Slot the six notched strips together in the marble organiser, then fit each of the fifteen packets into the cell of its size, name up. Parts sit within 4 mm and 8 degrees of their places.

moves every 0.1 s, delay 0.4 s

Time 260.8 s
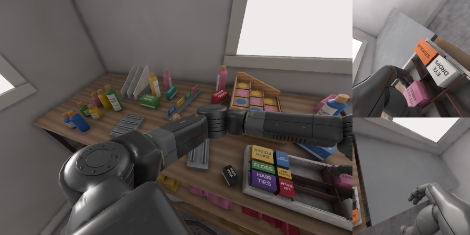C544 R638552235500600501595500532056t515511624i524582625m506582625r490540566l479539559e606546161 L608605288511596525408500539043t515482624i524425625m507425625r490457556l478458551e516576326 E552540

Lt501491499i500504500m499504500
Lt500497500i500501500m500501500
Lt500501500i500499500m500499500
Lt500501500
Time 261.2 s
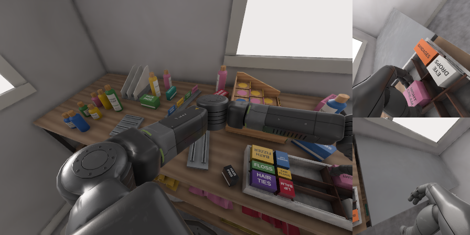C544 R638552235500600501595500532056t515511624i524582625m506582625r490540566l479539559e606546161 L608605288511596525408500539043t516482624i524425625m506425625r490457556l478458551e516570329 E552540

Lt500502500i500498500m500498500
L499497500t500502500i500498500m500498500
L499488500t500505500i500495500m500494500r500501501l500501501
L497477500500501500500t500506500i500494500m500494500r500501502
L488470501499505501500t500504500r500500505l501502505
L476470503497509501500r500501504l501501504
L460477506496514502500r500501507l501502504
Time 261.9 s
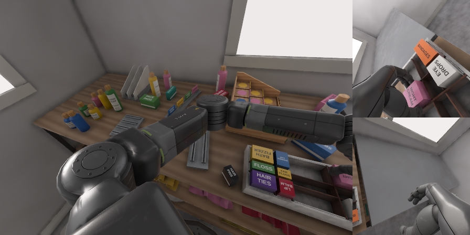C544 R638552235500600501595500532056t515511624i524582625m506582625r490540566l479539559e606546161 L608605288511596525408500538049t515486625i524422625m506422626r490457556l478458551e515570329 E552540

L448483507495516502500l501501503e465498529
L441489507495517503500r500501504
L439492507495517504500r500500502l500500502
L439495507496518504500r500500501
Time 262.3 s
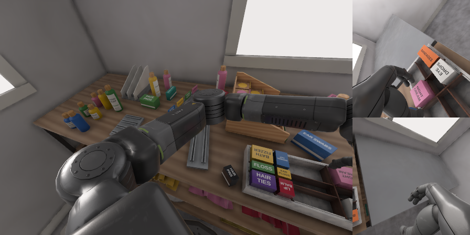C544 R638552235500600501595500532056t515511624i524582625m506582625r490540566l479539559e605546161 L602595289512597522411500545059t515490625i524416625m506416626r490459561l478460555e514566332 E552540

L439497506496518505500
L440498506496517505500l500499501
L439499507496517505500
L439501507497517505500
